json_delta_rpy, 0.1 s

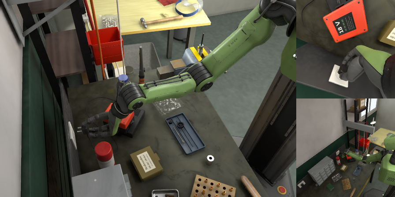R 720 -350 906, 88 -41 -22, -17 17 -97, 32, tips 16 21 124, 24 65 126, 6 71 125, -10 43 56. Camera 852 206 1678, -38 -54 -75, -81 58 0

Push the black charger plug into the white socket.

{"arm": {"position": {"x": 2.0, "y": 0.4, "z": -2.8}, "rotation": {"roll": -1.3, "pitch": -0.7, "yaw": 1.5}, "grip": 0.18, "thumb": {"thumb_x": -0.1, "thumb_y": -2.0, "thumb_z": 1.0}, "middle": {"middle_x": 0.2, "middle_y": 1.0, "middle_z": 1.0}}}
